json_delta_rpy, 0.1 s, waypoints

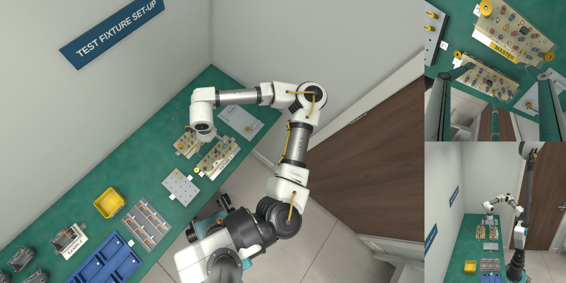R 436 -147 92, -1 -9 -100, 43 -90 7, 118, tips 0 -67 205, 57 33 205, -56 32 205. Base. Camera 151 -31 939, 33 -15 -93, -42 -91 0

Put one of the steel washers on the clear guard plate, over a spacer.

{"arm": {"position": {"x": 0.2, "y": 0.0, "z": -0.4}, "grip": 1.00, "thumb": {"thumb_x": 0.0, "thumb_y": -30.0, "thumb_z": -6.0}, "index": {"index_x": 26.8, "index_y": 15.6, "index_z": -5.7}, "middle": {"middle_x": -27.9, "middle_y": 16.2, "middle_z": -5.9}}, "base": {"forward": 0.4, "left": 0.3, "turn_left": 0.0}}
